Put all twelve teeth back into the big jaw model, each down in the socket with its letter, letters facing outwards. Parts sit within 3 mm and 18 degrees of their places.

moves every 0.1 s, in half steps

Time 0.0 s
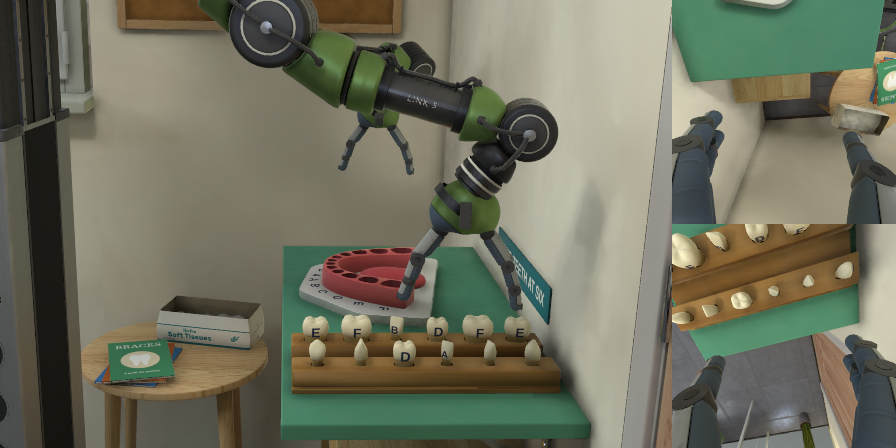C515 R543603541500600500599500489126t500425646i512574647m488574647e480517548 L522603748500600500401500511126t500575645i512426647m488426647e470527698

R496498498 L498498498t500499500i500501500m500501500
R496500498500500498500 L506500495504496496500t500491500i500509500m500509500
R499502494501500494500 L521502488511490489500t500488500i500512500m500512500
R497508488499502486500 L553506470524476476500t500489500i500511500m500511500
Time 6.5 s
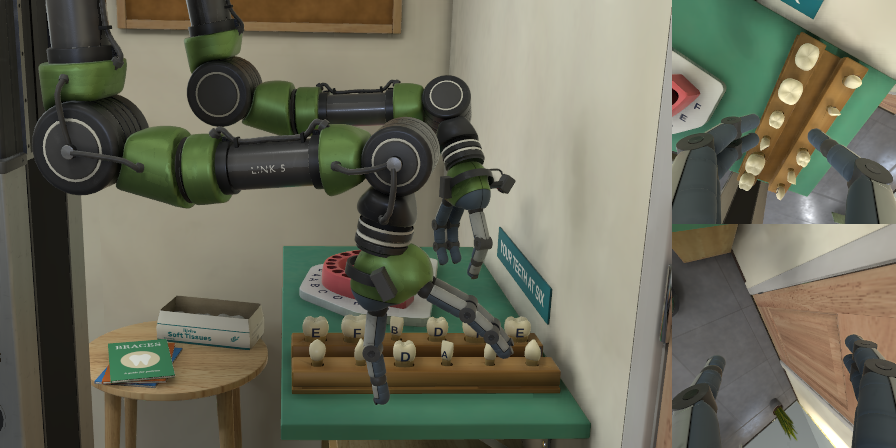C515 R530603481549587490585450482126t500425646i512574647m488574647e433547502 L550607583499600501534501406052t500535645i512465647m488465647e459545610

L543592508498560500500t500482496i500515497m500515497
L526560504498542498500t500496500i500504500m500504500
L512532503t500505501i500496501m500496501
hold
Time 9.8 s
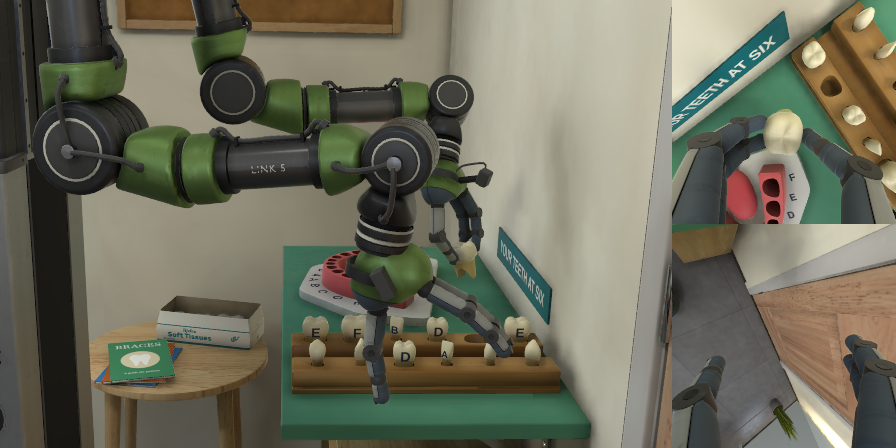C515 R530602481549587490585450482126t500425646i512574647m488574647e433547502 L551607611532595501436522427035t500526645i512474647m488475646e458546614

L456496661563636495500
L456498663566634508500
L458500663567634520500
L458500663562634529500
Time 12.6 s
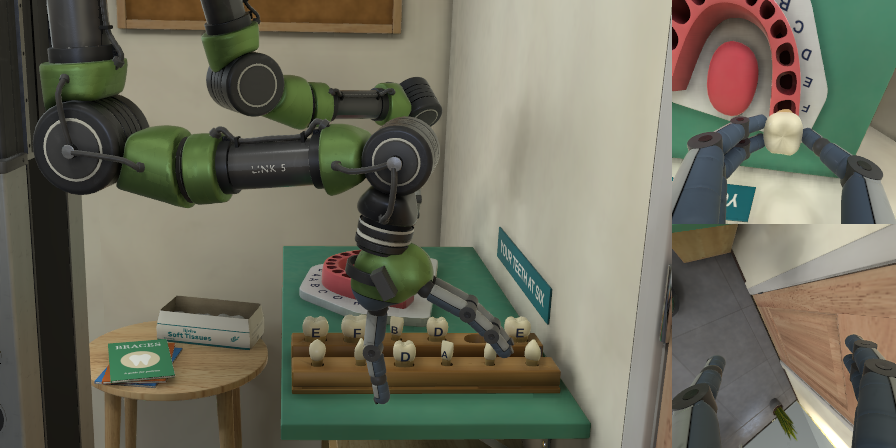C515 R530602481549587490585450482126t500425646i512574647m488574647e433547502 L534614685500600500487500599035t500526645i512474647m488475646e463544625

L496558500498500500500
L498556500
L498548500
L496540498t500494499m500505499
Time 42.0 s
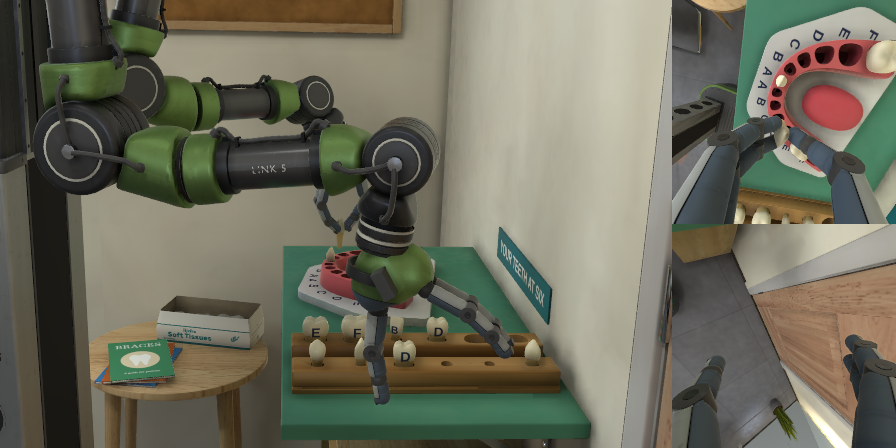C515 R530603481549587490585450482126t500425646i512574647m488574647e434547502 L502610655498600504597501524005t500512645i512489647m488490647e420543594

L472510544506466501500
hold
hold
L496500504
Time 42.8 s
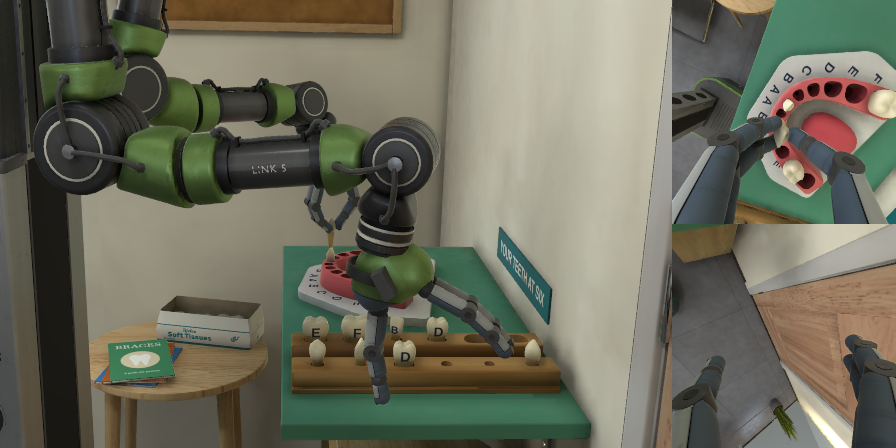C515 R530603481549587490585450482126t500425646i512574647m488574647e434547502 L499612661498600506592500539005t500512645i512489647m488490647e421543593

L494542499500490498500
L494554499500492498500
L496560500
L498558500
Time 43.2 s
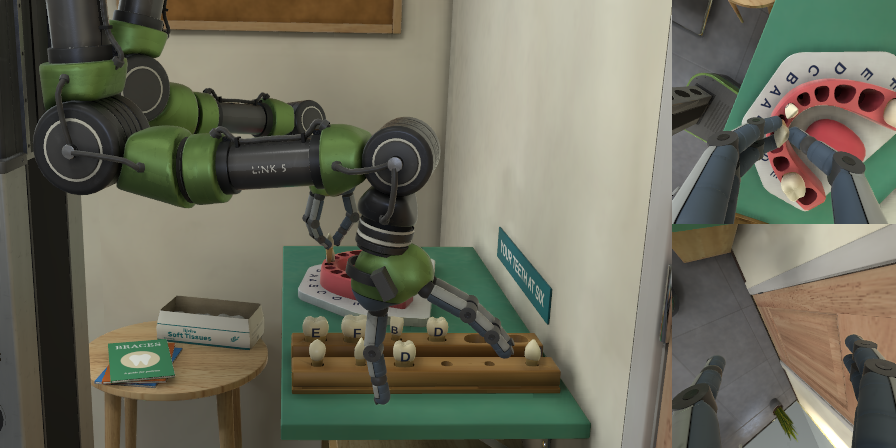C515 R530603481549587490585450482126t500425646i512574647m488574647e434547502 L499621661498600506590499543005t500512645i512489647m488490647e421543594

L498550500
L498540500
L498528500
L498518500
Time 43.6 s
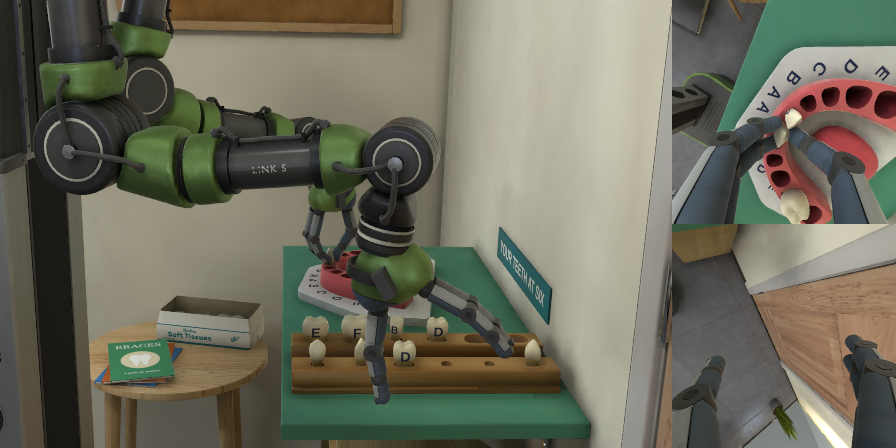C515 R530603481549587490585450482126t500425646i512574647m488574647e434547502 L499627661498600506590499543005t500512645i512489647m488490647e423544595

hold
hold
hold
Lt500496499i500504499m500503499
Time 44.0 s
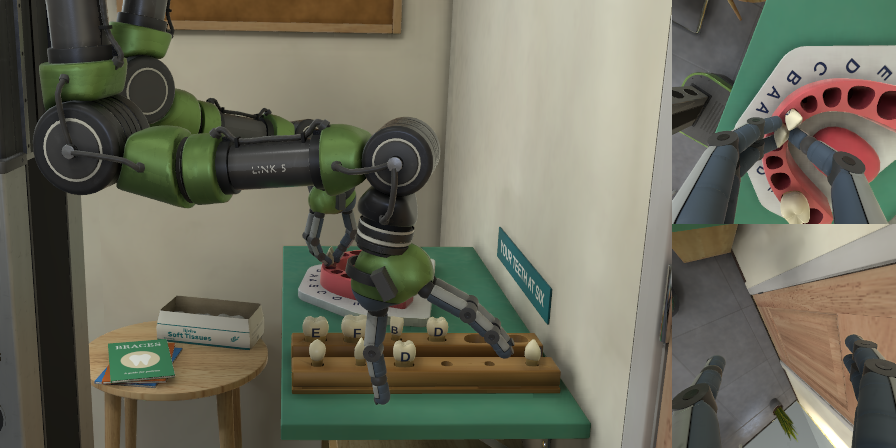C515 R530603481549587490585450482126t500425646i512574647m488574647e434547502 L499628661498600506590499543005t500512645i512489647m488490646e423544595

Lt500499500i500501500m500501500
L498498500t500501500i500499500m500499500
L498494500t500502500i500498500m500497500
L498486500t500503500i500496500m500496500
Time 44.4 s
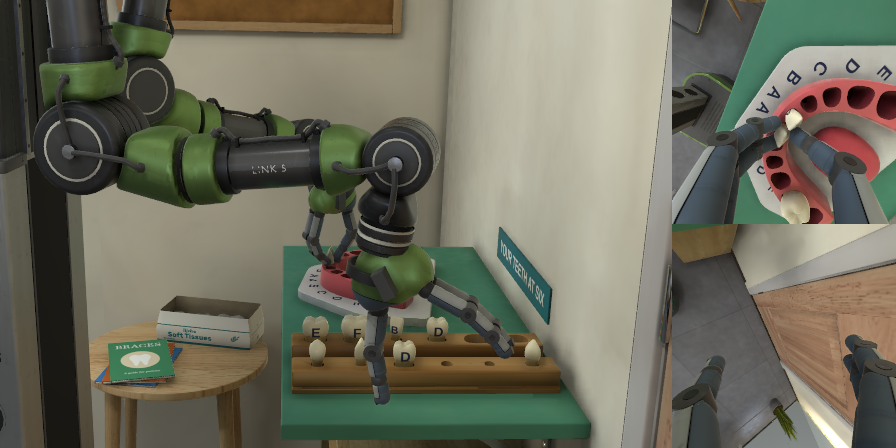C515 R530603481549587490585450482126t500425646i512574647m488574647e434547502 L499628661498600506590499543009t500514645i512488647m488488647e423544595

L498476502t500504500i500495500m500495500
L502458502t500504500i500494500m500494500
L510442497500508500500i500496500m500496500
L523442470498530500500t500510500i500490500m500489500
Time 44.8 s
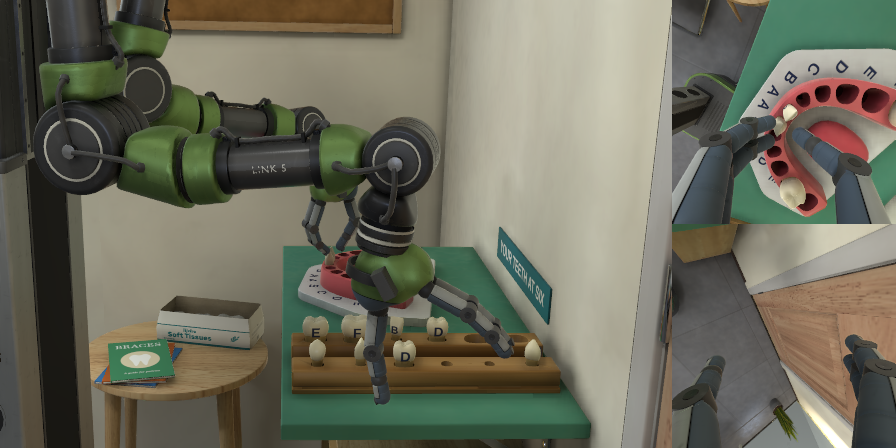C515 R530603481549587490585450482126t500425646i512574647m488574647e434547502 L500621661498600506591499541019t500518646i512482647m488483647e422543595

L534454433498556502500t500516500i500485500m500485500
L544472387496586504500t500514500
L547486351496608506500
L543494325494622505500
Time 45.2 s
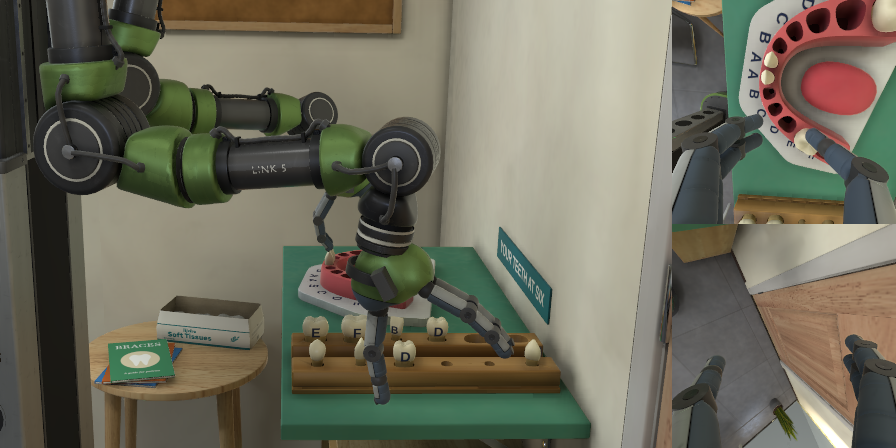C515 R530603481549587490585450482126t500425646i512574647m488574647e434547502 L507616643498600506600502496047t500533646i512469647m488469647e418543597

L536498310494628505500
L527498302492628503500
L521500301492628503500
L511504304492628503500
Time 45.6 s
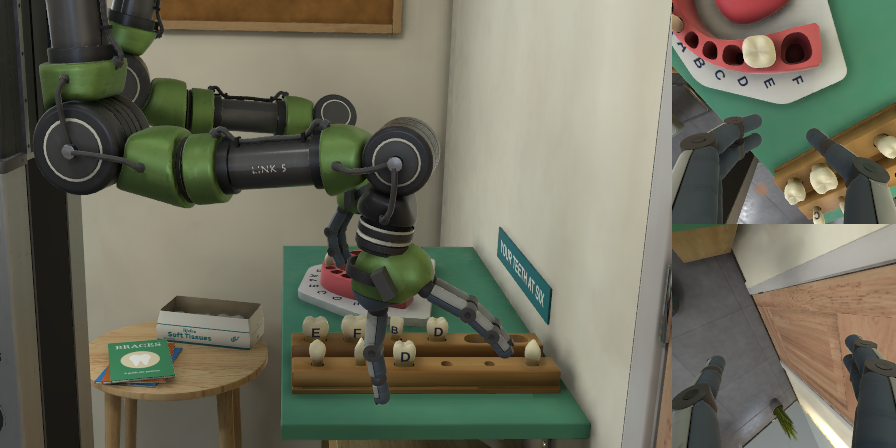C515 R530602481549587490585450482126t500425646i512574647m488574647e434547502 L512616612499600504574504433048t500533646i512468647m488468647e415543606

L502508313492626501500
L494516335492614501500
L488520362492598501500
L486520402494572501500
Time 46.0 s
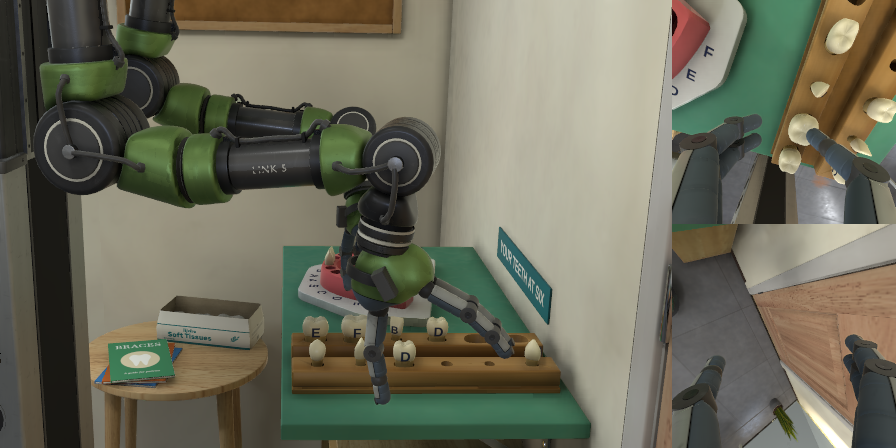C515 R531603481549587490585450482126t500425646i512574647m488574647e434547502 L511619587500600502522502402048t500533646i512468647m488468647e423545614

L487516437496548502500
L493510467
hold
L498502496498504500500
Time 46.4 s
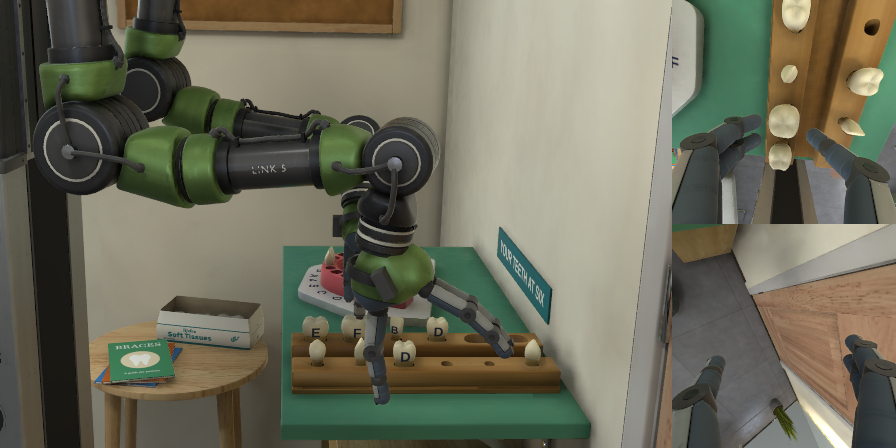C515 R530602481549587490585450482126t500425646i512574647m488574647e434547502 L510621581499600501506501400048t500533646i512468647m488468647e427546615

hold
hold
hold
L498510502
L496522502
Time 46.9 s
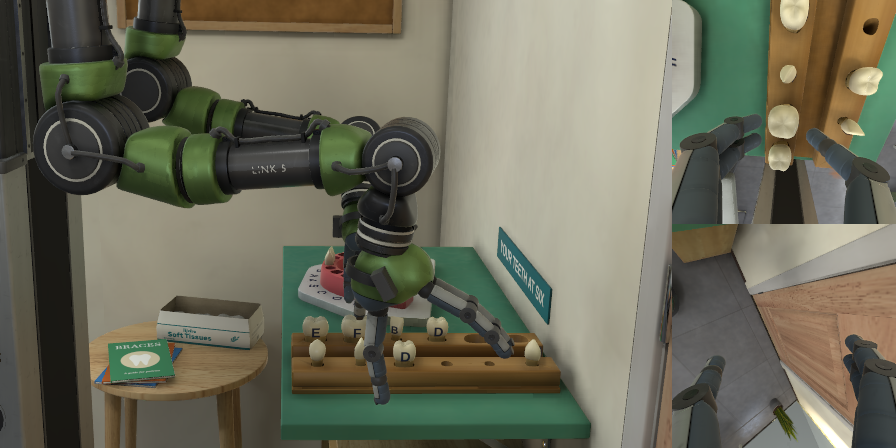C515 R530603481549587490585450482126t500425646i512574647m488574647e434547502 L510621581499600501506501400048t500533646i512468647m488468647e427546615

L496538502
L496546500t500496500i500505500m500504500
L496542500t500495500m500505500
L498530500t500495500i500505500m500505500
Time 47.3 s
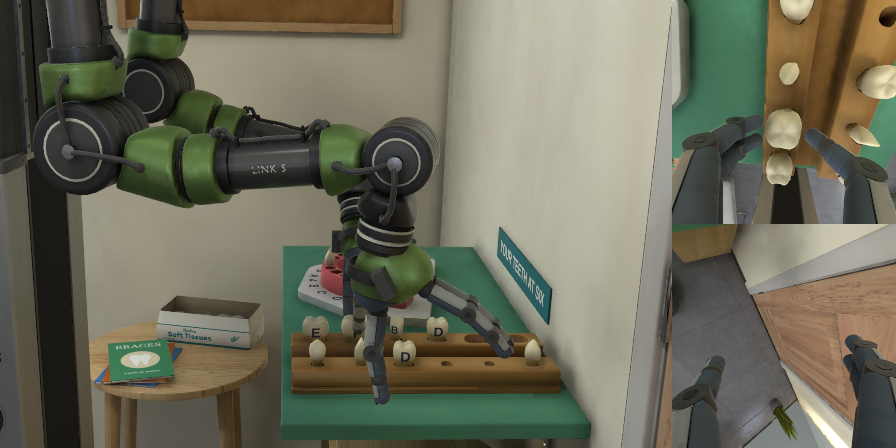C515 R530603481549587490585450482126t500425646i512574647m488574647e434547502 L510627581499600501506501400043t500531646i512471647m488470647e428546615

L498518502t500495500i500506500m500505500
Lt500495500i500506500m500505500
Lt500499500i500501500m500505500
Lt500497499i500502499m500501499
Lt500493498i500505498m500504499
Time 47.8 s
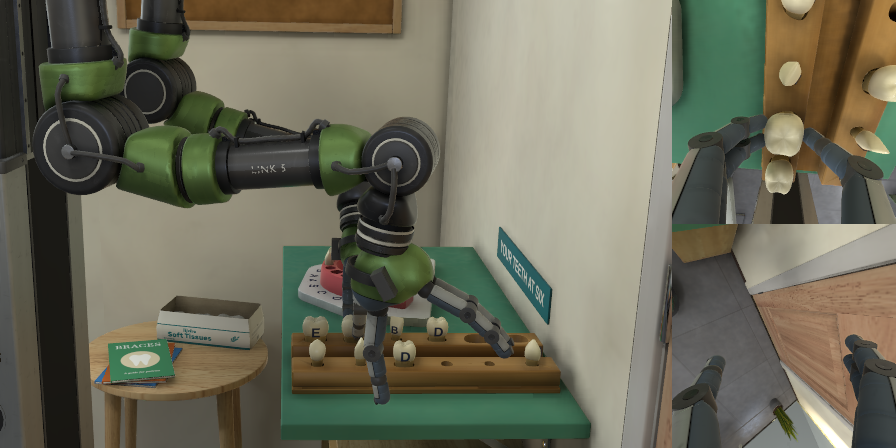C515 R530603481549587490585450482126t500425646i512574647m488574647e434547502 L510630581499600501506501400037t500528646i512474647m488475647e429546615

L498502500t500488497i500509498m500506498
Lt500488497i500509498m500508498
hold
L498494502
L498480502
L500452504
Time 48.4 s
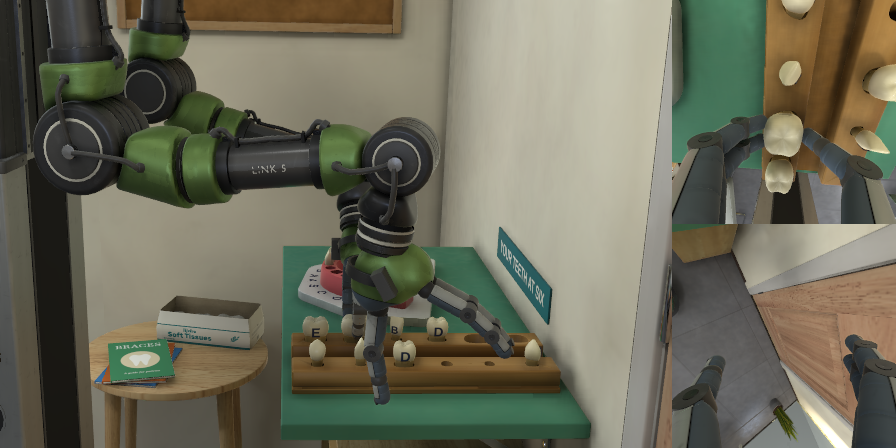C515 R530603481549587490585450482126t500425646i512574647m488574647e434547502 L510629581499600501506501400035t500526645i512474647m488475646e429546615

L501416510498502498500
L507398535500508498500
L518396574500518496500
L532418615503528494500
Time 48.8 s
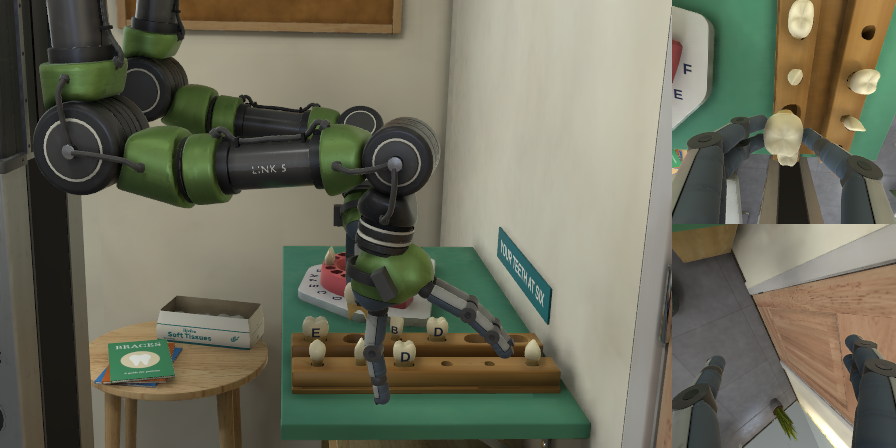C515 R530602481549587490585450482126t500425646i512574647m488574647e434547502 L511615586501600500502500400035t500526645i512474647m488475646e426546614

L542448648503536492500
L548476667505542490500
L549494675505544490500
L546504669507542493500
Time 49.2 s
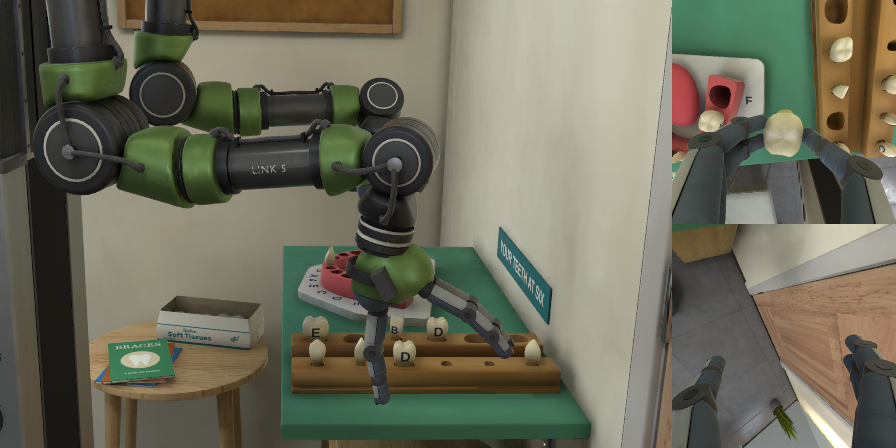C515 R530603481549587490585450482126t500425646i512574647m488574647e434547502 L519609610506600501481502402035t500526645i512474647m488475646e434547611

L539510652507536493500
L530512621506528495500
L519510584504520496500
L510506549
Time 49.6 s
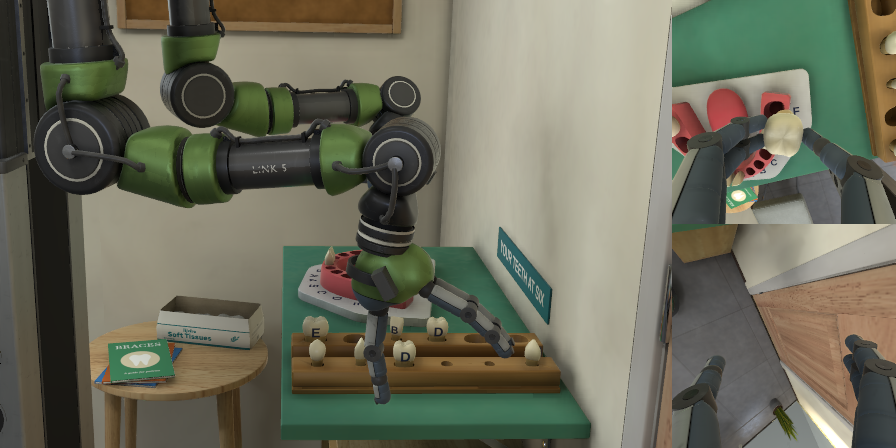C515 R531602481549587490585450482126t500425646i512574647m488574647e433547502 L525611631510599502465505407035t500526645i512474647m488475646e445547614

L504502524
hold
L500498502502502500500
hold
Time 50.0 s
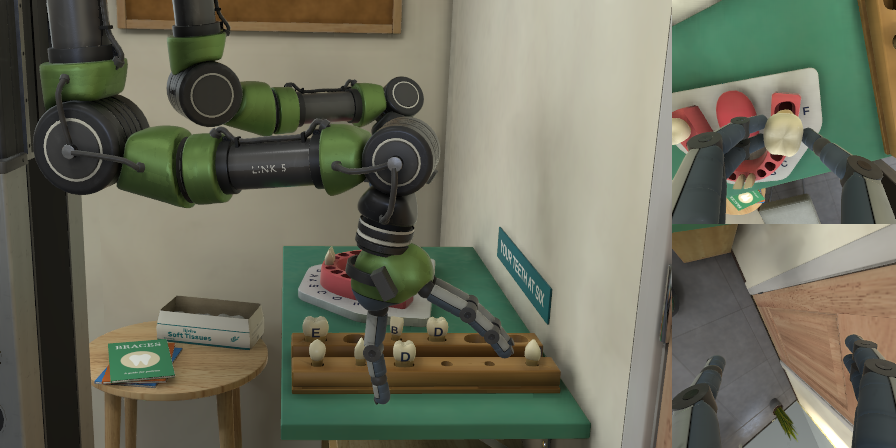C515 R530602481549587490585450482126t500425646i512574647m488574647e433547502 L525611634510599503463506407035t500526645i512474647m488475646e447547615

hold
L500512500500500504500
L504524502497500508500
L506542503497498514500
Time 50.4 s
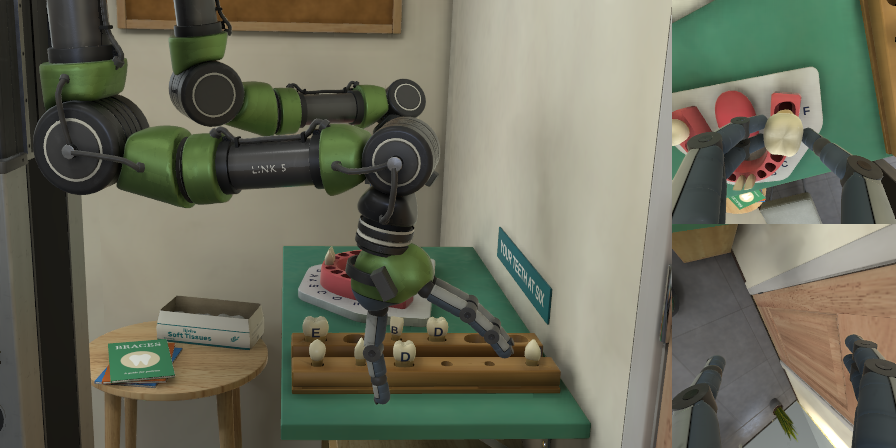C515 R530602481549587490585450482126t500425646i512574647m488574647e434547502 L526613634508600502462505408035t500526645i512474647m488475646e449547615

L508552503497500516500
L504556502497500514500
L502556502
L498548500
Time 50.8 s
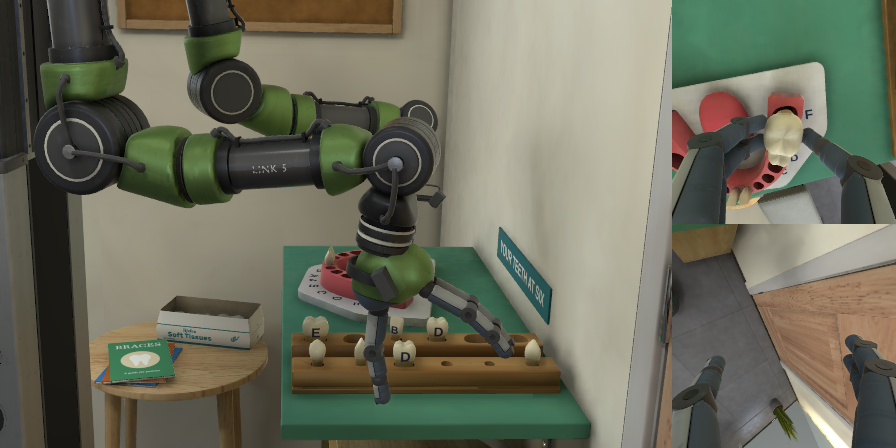C515 R531603481549587490585450482126t500425646i512574647m488574647e434547502 L527622635500600501462501408035t500526645i512474647m488475646e455546618

L498538500
L496526500
L496516500
hold
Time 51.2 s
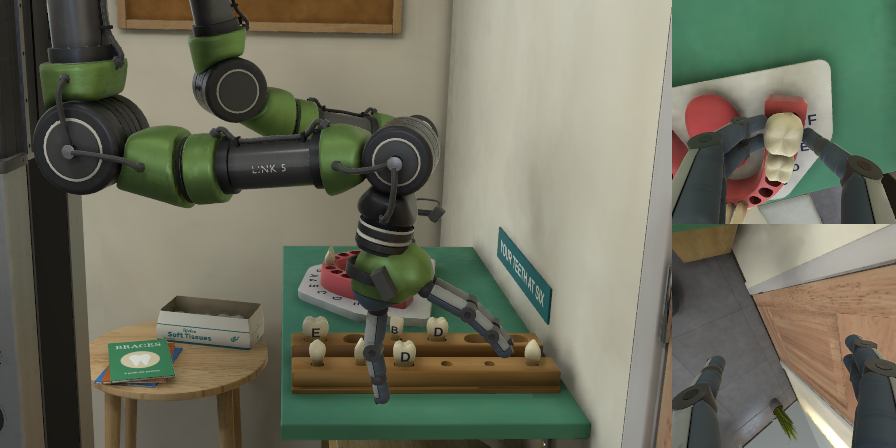C515 R530602481549587490585450482126t500425646i512574647m488574647e433547502 L526627635500600500462500408035t500526645i512474647m488475646e457546619

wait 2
Lt500492498i500507498m500506498
L498498500t500497500i500502500m500502500
L498496500t500501500i500499500m500499500
L498494500t500502500i500498500m500498500
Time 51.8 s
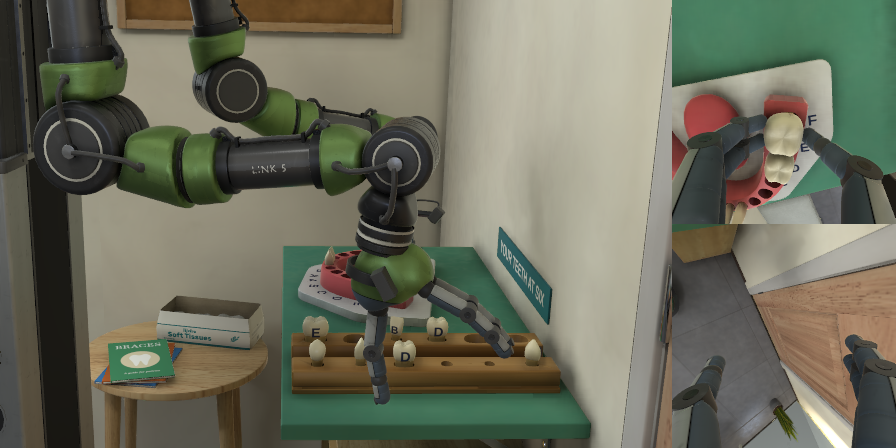C515 R530603481549587490585450482126t500425646i512574647m488574647e433547502 L526627635500600501462501407037t500528646i512473647m488474647e457546619

L498486500t500503500i500497500m500497500
L498476500500500498500t500504500i500496500m500496500
L498458496503502492500i500496500m500496500
L497444490503510484500t500499500i500501500m500500501
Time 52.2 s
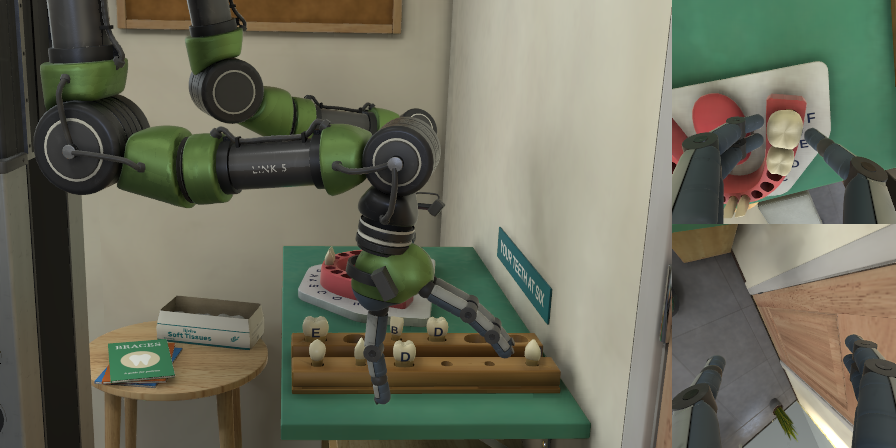C515 R531602481549587490585450482126t500425646i512574647m488574647e433547502 L527623634502600501462502408045t500532646i512469647m488470647e455546618

L495442465508532475500t500495499i500505499m500504499
L495450439511560469500t500497500i500504500m500503500
L494466411515588467500t500497499m500503499
L495480393519608471500t500494499i500505499m500505499
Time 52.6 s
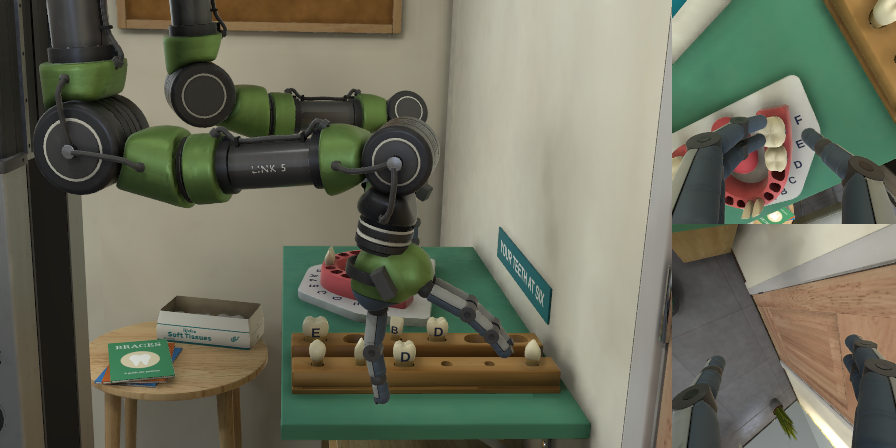C515 R530602481549587490585450482126t500425646i512574647m488574647e433547502 L527616625520598504435516426037t500528645i512473647m488473646e446547613

L496490381520620478500t500498500i500501500m500501500
L498494377521624484500t500495499i500504499m500504500
L498498377521626488500t500502501i500499501m500499501
L498498377523624492500
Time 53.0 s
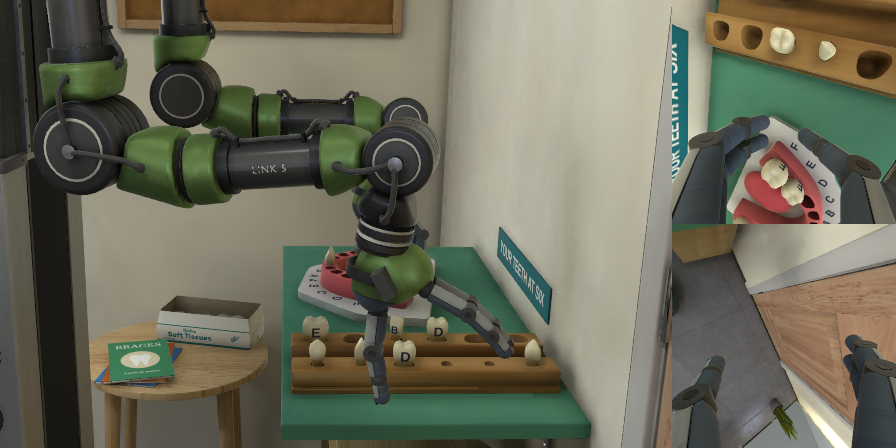C515 R530603481549587490585450482126t500425646i512574647m488574647e434547502 L527615605530595498405529486032t500524645i512476646m488476646e441547612

L498498377525624494500
L499498375524624496500i500499500
L499498375524624498500
L499500375526624502500
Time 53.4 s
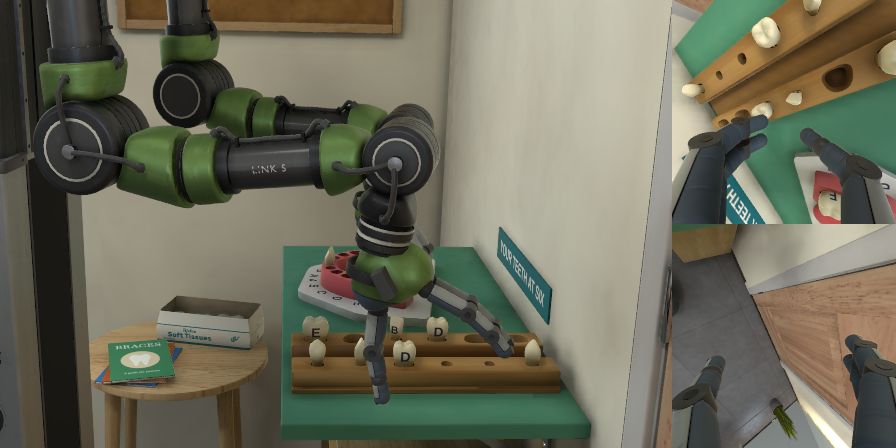C515 R530602481549587490585450482126t500425646i512574647m488574647e434547502 L527615585528596491420528553035t500526646i512474647m488475647e444547611

L501504376527624508500
L500512380529622517500
L501520390528612522500
L502526406526596528500
